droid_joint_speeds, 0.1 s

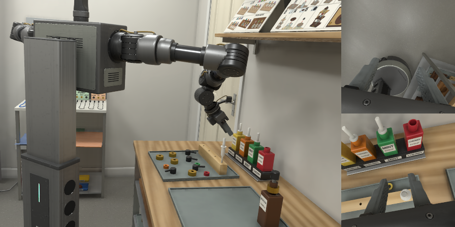R joints 90 81 -119 126 -64 -56 -2, 394 -571 208, 44 -47 -77, -73 -68 0, 36. L joints 102 69 -115 109 -76 0 -6, 427 483 234, 0 0 -100, 70 -72 0, 68. Torso joints 871. Base. Camera -993 -974 598, 87 44 -22, 47 -88 7

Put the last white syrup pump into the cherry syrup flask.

[-0.06, -0.15, -0.07, 0.27, -0.49, -0.15, 0.74, 0.67, 0.00, -0.01, 0.00, 0.00, 0.00, 0.00, 0.01, 0.39, 0.000, 0.000, 0.000, 0.00]
